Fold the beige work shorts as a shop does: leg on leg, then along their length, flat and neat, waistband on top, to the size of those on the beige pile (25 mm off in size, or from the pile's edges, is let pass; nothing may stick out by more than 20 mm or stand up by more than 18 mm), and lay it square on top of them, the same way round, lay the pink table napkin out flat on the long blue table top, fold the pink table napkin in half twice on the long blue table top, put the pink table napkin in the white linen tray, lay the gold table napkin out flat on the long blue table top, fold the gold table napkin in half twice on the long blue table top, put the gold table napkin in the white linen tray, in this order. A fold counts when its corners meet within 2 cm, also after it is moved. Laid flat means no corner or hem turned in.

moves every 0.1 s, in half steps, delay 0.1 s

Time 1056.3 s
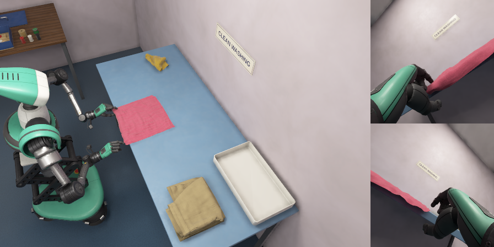C551 R401881513582543538539409518030t515516624i515577626m506544575r490540566l478540559e358844415 L378883591577553536452585478029t515484624i515422625m506456574r490460566l479461560e286832624

hold
hold
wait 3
L502502500i500502500
L504502502
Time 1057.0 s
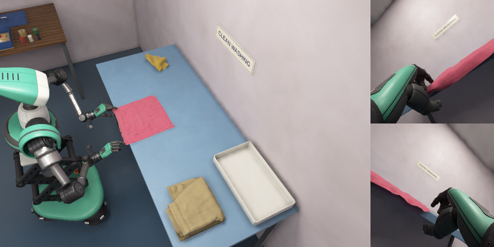C551 R401881513582543538539409518030t515516624i515577626m506544575r490540566l478540559e358844415 L378883591577553536452585478029t515484624i515422625m506456574r490460566l479461560e286832624

L506504504
L508504505
L510504505
L510504505
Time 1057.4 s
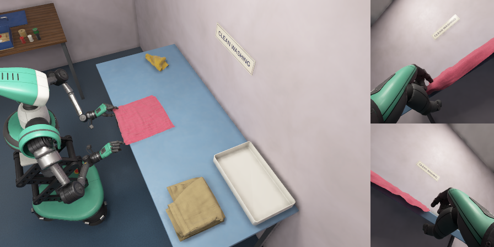C551 R401881513582542538539409518030t515516624i515577626m506544575r490540566l478540559e358844415 L379884592577552536452585478030t515484624i515421625m506456574r490460566l479461560e286832624

L508504505i500504500
L508502505
L508502503i501505500
Li501506500
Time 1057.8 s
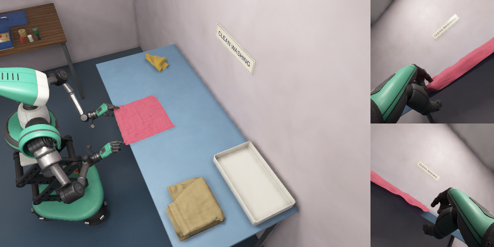C551 R401881513582542538539409518030t515516624i515577626m506544575r490540566l478540559e358844415 L381884592577552536452585478030t515484624i514421626m506457574r490460566l479461560e287832624

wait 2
Li501506499
R504500502 L500502502
R508500503 L500500502500500500500i501507499
R510500505 L498498500
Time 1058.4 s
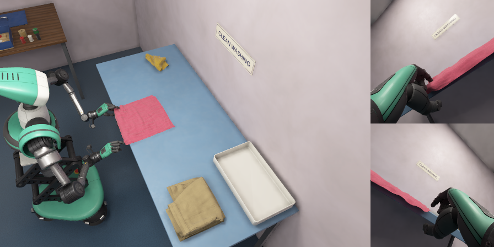C551 R402881514582543538539409518030t515516624i515577626m506544575r490540566l478540559e358844415 L381884593577552536452585478030t515484624i515422625m506456574r490460566l479461560e287832624

R510500505
R510500505 L498498500500500500500
R510500505 L500498498
R510500505 L500496498500500498500
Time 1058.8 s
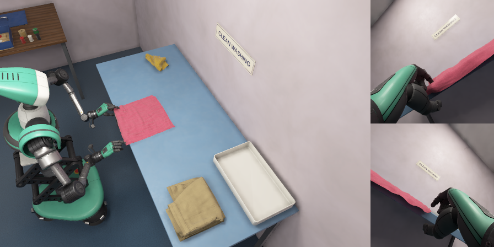C551 R404881515582542538539409518030t515516624i515577626m506544575r490540566l478540559e358845416 L381883592577552536453585478029t515484624i515424625m506456574r490460566l479461560e287832624

R510500505 Li500503500
R510498505 L500496498t500499500
R510498505 L500496498502500498500i500501500
R510500505 L500496496i500500501
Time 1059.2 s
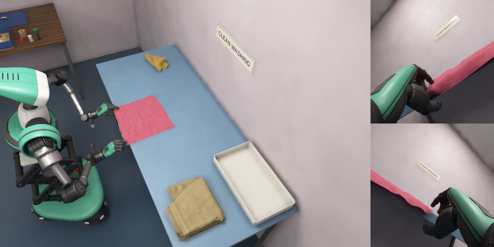C551 R406881516582543538539409518030t515516624i515577626m506544575r490540566l478540559e359845417 L381882592578551536454586478027t515484624i515427625m506457574r490460566l479461560e287832624

R508500505 L500498496502500498500i499497500
R508500505 L502498496i499497500
R510500505t501501500 L502498494502500496500i500498500
R510500505 L501498492
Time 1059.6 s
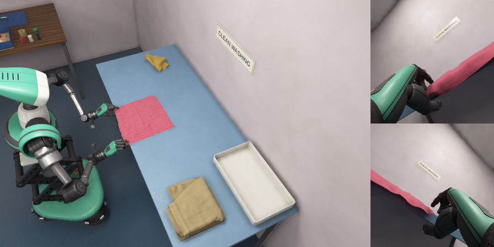C551 R408881517582542538539409518030t515516624i515577626m506544575r490540566l478540559e359845418 L382882591579550537455587479028t515483624i515424625m506456574r490460566l479461560e287833623

R510500505t500501500 L503498490
R510498505 L503498490502500498500
R510498505t500501500i500498500 L503500490502500496500t500498500i500502500
R508500505t500500501i500499500 L503500490502500496500t500499500i500501500
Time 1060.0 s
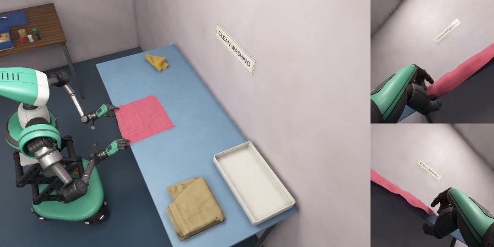C551 R410881518582542538539409518029t515517624i515577626m506544575r490540566l478540559e360846419 L382882589580547537457588480028t515483624i515424626m506457574r490460566l479461560e289834622

R508500505 L503498488502500496500
R508498503e508498505 L503498488
R508498503t500502500i500498500 L503498490502500496500t500498500i500502500
R506498502t500504499i500496499 L503496492
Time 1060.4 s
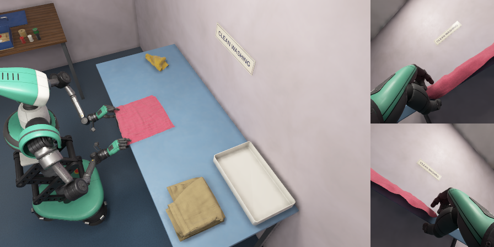C551 R412881519582542538539409518028t515517625i515576626m506544575r490540566l478540559e361846420 L383881587581545538459589481026t515482624i515425626m506457574r490460566l479461560e290836621

R502496502t500502500i500499500 L502492494t501490499i501510499m500500498r500500499l500500499
R500494500t500504499i500497499 L500488496500500498500t502481496i502518496m500500497r500500497l500500497
R500494500t500502500i500499500 L498486498t502478495i502520495m500500497l501500497
R500500500t500504499i500497500 L500500500500500500500t503469491i503522492m500500497r500500497
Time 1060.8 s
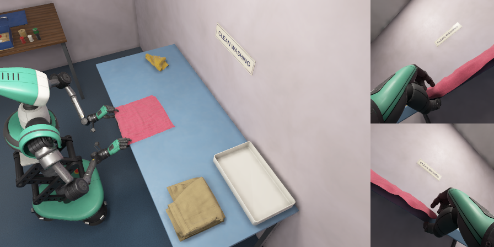C551 R413881520582543538539410518024t515520625i515574625m506544575r490540566l478540559e361846420 L383881586581544538460590482020t515481624i516435624m506456573r490460565l479461559e291836621

Rt501515497i501486498m500500497r500501498l501500499 Lt502475494i501512496m500500497r500500497l501499498
Rt502525493i503476493r500500497l501500497 Lt502477494i501511496m500500497l500500498
Rt503528491i504473491m500500497r500500497 Lt502475493i501514495m500500497r500500497l500500498
Rt502523492i503480492m500500497r500500497 Lt503473491i503516494m500500497r500500497l500500498
